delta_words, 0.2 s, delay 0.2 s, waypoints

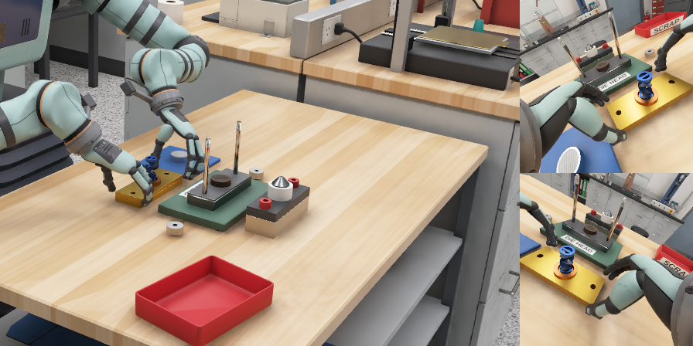R -178 593 1330, 17 92 35, 90 0 -44, 60, tips 13 2 104, 18 74 105, 3 75 105. L -117 596 1456, -18 92 -35, -89 0 45, 60, tips 13 -4 104, 18 -75 106, 3 -76 105. Base. Camera 619, 3 38 93, 100 -8 0

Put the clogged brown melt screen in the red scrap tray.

R right 20 up 60 tipnear 7 tipleft 4 close 5t500504500i500499500m501498500 L right 10 up 50 away 40 tipaway 5 tipright 2 close 4t500499501i500502500m500503500 B500500500
